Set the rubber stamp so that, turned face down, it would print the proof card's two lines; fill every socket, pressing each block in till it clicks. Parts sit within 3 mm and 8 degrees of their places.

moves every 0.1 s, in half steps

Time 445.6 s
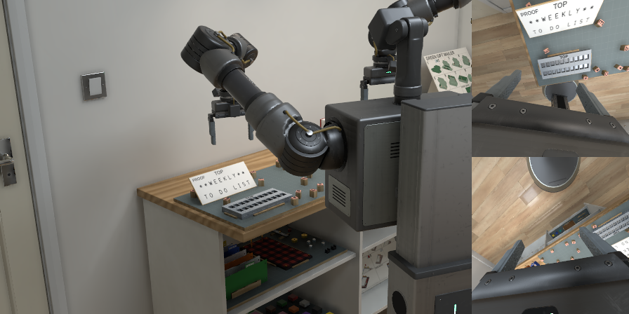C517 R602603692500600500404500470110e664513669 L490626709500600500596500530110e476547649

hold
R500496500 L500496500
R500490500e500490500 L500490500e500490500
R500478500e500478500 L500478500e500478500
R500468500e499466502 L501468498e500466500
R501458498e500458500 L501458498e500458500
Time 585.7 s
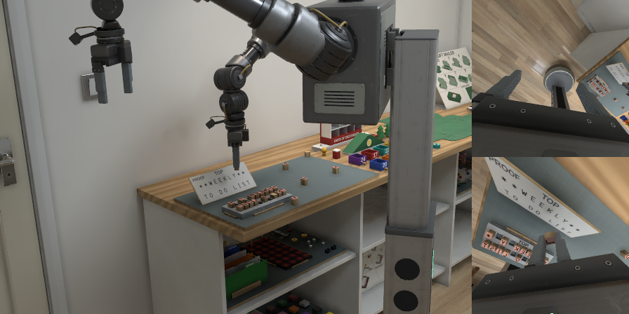C517 R492658738500600500496500600019e526551777 L423569613500600500533500595110e464490567

R527538368498414499500
R528540371500416500500e430534422
R526540377500420500500e433534418
R520532407499440502500e452528433
R514524437500460500500e470524455
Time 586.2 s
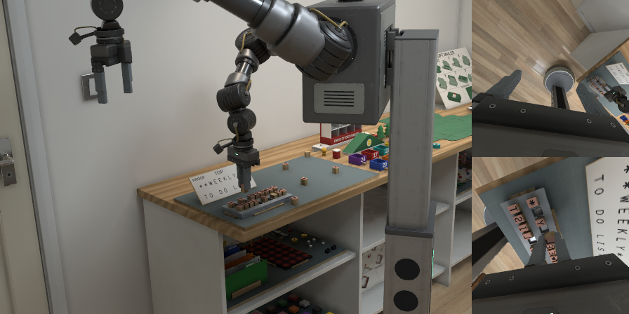C517 R498666712500600500440500580019e510559759 L423569613500600500533500595110e464490567

R506514473500482500500e488514479
R503506492
hold
hold
hold
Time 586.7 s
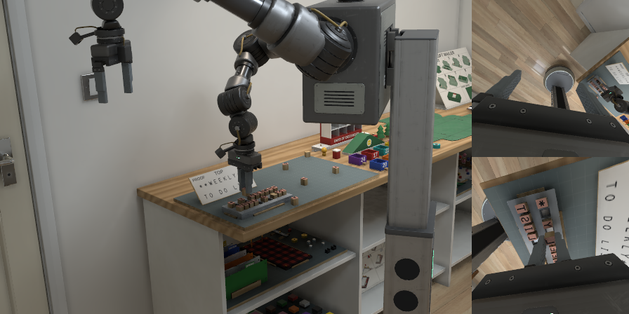C517 R499668708500600500434500575019e509561756 L423569613500600500533500595110e464490567

R501512498
R501524498
R503530499
R500524500
R497518501
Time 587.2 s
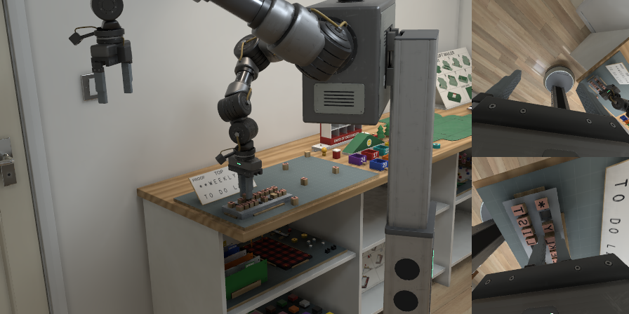C517 R499673708500600500434500575019e509565755 L423569613500600500533500595110e464490567

R498514499
R500514500
R500520500
R500526500
R500528500498500499500
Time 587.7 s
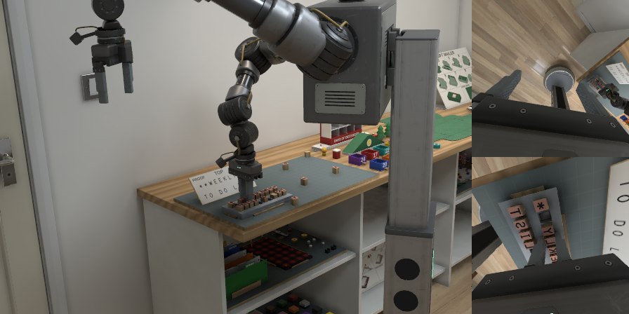C517 R499675708500600501434500575019e509567755 L424569613500600500533500595110e464490567

hold
R500514500
hold
hold
hold
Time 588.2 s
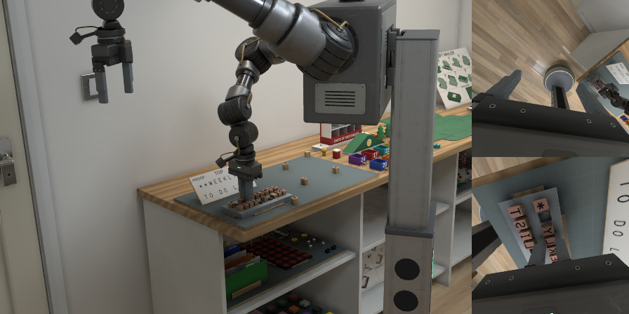C517 R499675708500600500434500575019e509567755 L424569613500600500533500595110e464490567

R500508500498500499510
R500502500500500500511
R500500500
R500494500
R500480500
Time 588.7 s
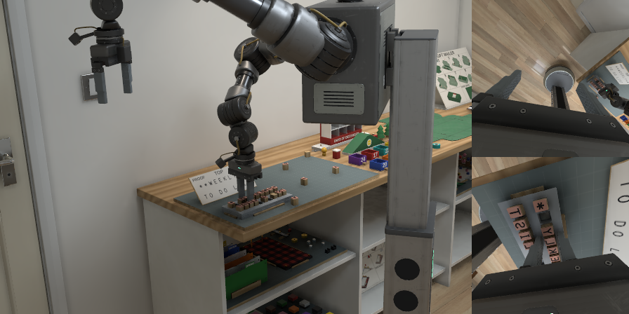C517 R499675708500600500434500575030e509567755 L423569613500600500533500595110e464490567

R503466499
R510462500499490502500
R523474501498476499500
R547486503500454500500e510496517
R568496503500434500500e520512521
